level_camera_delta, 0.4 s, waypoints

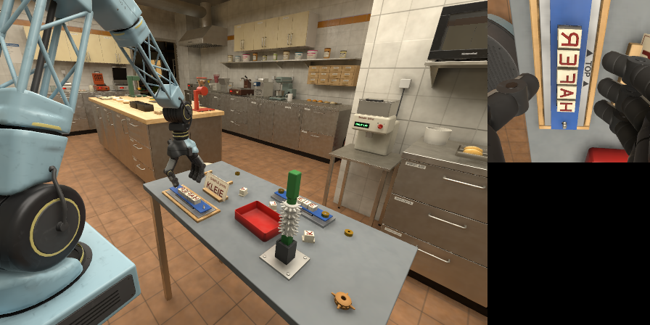R -233 407 830, 3 100 1, 72 -3 69, 64, tips 0 -45 175, 30 42 178, 0 42 178, -30 42 178. Camera 1313, 1 37 93, 100 -2 0

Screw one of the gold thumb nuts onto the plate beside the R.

R500500500499499501548t500469504i500549496m500530503r500548497
